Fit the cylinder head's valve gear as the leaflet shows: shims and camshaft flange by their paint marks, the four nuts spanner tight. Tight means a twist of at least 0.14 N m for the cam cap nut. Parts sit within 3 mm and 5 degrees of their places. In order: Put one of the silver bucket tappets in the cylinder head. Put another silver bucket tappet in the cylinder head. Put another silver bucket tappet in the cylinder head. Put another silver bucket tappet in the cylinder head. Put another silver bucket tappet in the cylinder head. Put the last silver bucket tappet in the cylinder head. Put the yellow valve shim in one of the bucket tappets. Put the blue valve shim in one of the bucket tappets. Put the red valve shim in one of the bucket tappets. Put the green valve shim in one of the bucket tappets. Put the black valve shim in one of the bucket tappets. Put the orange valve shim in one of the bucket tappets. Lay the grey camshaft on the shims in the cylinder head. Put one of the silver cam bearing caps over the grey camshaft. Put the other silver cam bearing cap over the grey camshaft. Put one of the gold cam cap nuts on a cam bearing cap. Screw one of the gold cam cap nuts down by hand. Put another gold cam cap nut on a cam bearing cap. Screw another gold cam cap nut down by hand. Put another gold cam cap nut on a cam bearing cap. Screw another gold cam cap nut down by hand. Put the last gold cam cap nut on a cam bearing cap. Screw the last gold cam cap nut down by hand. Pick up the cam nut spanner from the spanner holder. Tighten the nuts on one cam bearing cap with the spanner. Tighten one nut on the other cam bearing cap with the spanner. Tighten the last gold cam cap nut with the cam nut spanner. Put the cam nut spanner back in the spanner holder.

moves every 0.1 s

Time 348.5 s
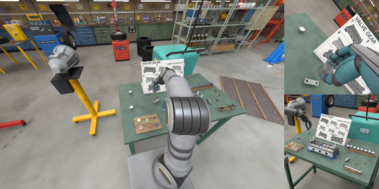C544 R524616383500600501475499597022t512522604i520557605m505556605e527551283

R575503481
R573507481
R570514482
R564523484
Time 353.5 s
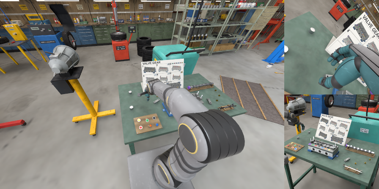C544 R509622368500600500490500599040t512513604i520565605m506566606e531549272

R427518513500506500500
R435531512500506501500
R445542510500506501500
R459546507501505501500
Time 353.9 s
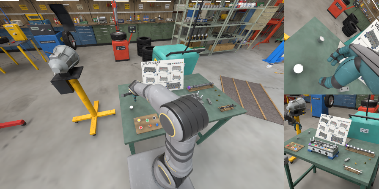C544 R488628372500600500496500600040t512513604i520565605m506566606e522551282

R472544504501504500500
R483535501501503500500
R491525500
R496515500
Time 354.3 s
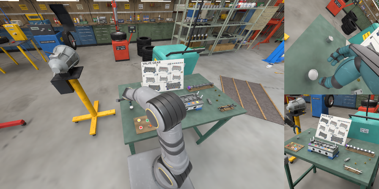C544 R478642373500600500500500600040t512513604i520565605m506566606e515554289

hold
hold
hold
hold
hold
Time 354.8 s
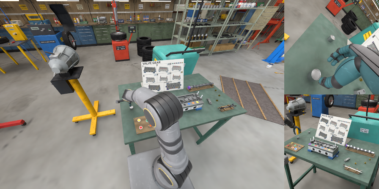C544 R478644373500600500501500600040t512513604i520565605m506566606e514555289

hold
hold
R502499500
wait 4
R500509501
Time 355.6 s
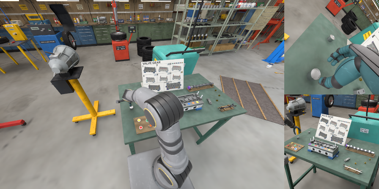C544 R478644373500600500501500600040t512513604i520565605m506566606e514555289

R500519502
R501530502499500500500
R501534501
R501531501
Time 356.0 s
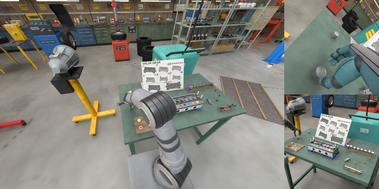C544 R478652373500600500501500600040t512513604i520565605m506566606e511557292

R500525500t500503500i500497500m500497500
R501516501t500505500i500495500m500494500
R500509500t500505500
Rt500505500i500495500m500494500
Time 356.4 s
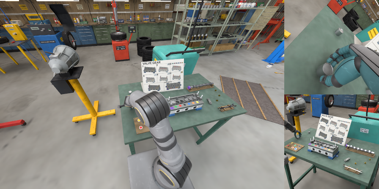C544 R478657373500600500501500600030t512518604i520561605m506560606e507559294

Rt500504500i500495500m500494500
Rt500504500i500496500m500494500
Rt500499500i500495500m500499500
Rt500503499i500499500m500498499
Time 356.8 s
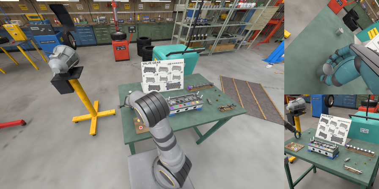C544 R478658373500600500501500600026t512518605i520556605m506556606e507559294

Rt501510498i499497499m499495498
Rt502516496i499495498m499493497
R501500501
Ri499493498m500493497
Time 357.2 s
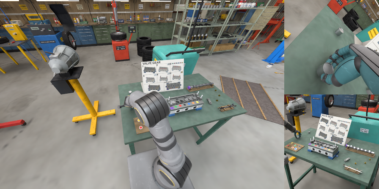C544 R478658373500600500501500600022t513521604i520557605m505555605e507559294

Rt501514497
R501498500i499492498
R503489500t500515496m500493498
R507478500500499500500
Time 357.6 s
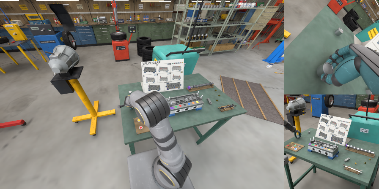C544 R478656373500600500501500600022t513521604i520557605m505555605e508559294

R517463501500496500500
R529452501500493500500m500492497
R537444502500491500500
R543439502500490500500
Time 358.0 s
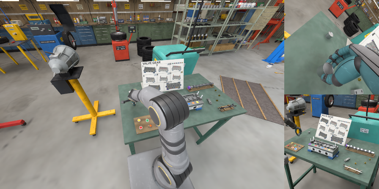C544 R486642373500600500494500600022t512521604i520557605m505555605e517554289

R547440502500489500500
R551443502500487500500
R557449502500487500500
R562456502500486500500
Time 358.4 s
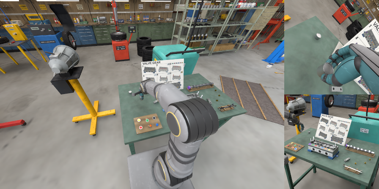C544 R499627374500600500484500599022t512521604i520557605m505555605e528550279

R567465502500487500500
R571473502500487500500
R573482503500488500500
R575489503500488500500
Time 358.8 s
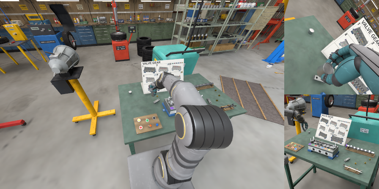C544 R523617374500600500470500595022t512521604i520557605m505555605e531549275

R576495503500489500500
R577499503500490500500
R577504503501490500500
R576509503501490500500
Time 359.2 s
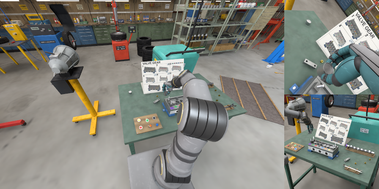C544 R546617375500600500459500591022t512521604i520557605m505555605e534550280

R573518502500488500500
R567526502500487500500
R555533502500487500500
R542536501501490500500
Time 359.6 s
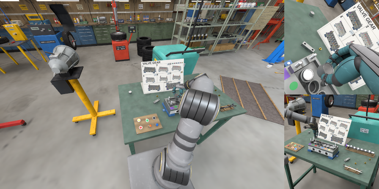C544 R566625375499600499448500585022t512521604i520557605m505555605e539554292

R527532501501493499500t502515496i499492498
R516526500
R507516500500498499500
R503508500
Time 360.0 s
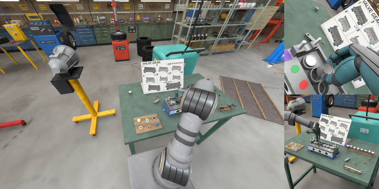C544 R571633376500600500444500583022t512521604i520557605m505555605e543558298

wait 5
R499500500
hold
hold
hold
hold
R500505501
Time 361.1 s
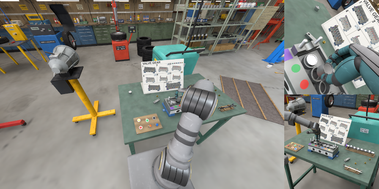C544 R571633375500600500444500583022t512521604i520557605m505555605e543558298

R500511501500500499500
R500516501e499504508
R500517501
R500516501
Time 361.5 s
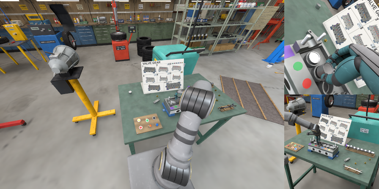C544 R571638376501600500444500583022t512521604i520557605m505555605e543559300

R500514500t501512497i499494498m500494498
R500510500t500504499i499498499m500498499
R500507500t500499500i500501500m500501500
Rt500499500i500501500m500501500
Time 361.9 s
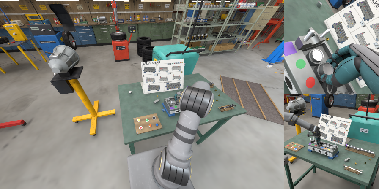C544 R571641376501600500444500583025t512519604i520558605m505556605e544560301

Rt500499500i500502500m500502500
Rt500498500i500503500m500502500
Rt500495500i500506500m500507500
Rm500507500
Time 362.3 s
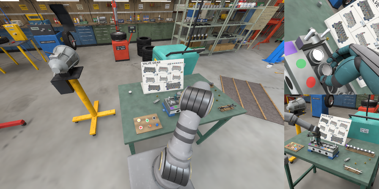C544 R571641376501600500444500583033t512516604i520562605m505561605e544560301

hold
R500499501
R500493501t501499500
R500485501
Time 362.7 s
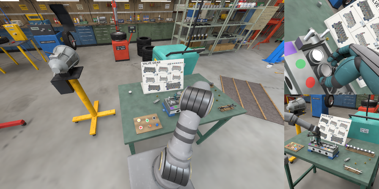C544 R571640376501600500444500583038t512514604i520564605m505565605e544560301

R500479500
R500476500
R500480500
R500485500
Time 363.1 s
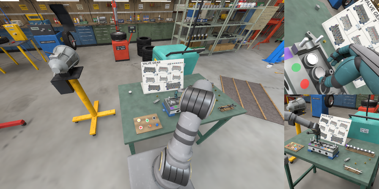C544 R571634376501600500444500583038t513514604i520564605m505565605e543558299

R500491501
hold
hold
hold
hold
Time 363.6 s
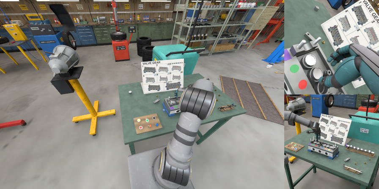C544 R571632376501600500444500583038t513514604i520564605m505565605e543558299

B499502498
B498508491
B495517482
B493527472
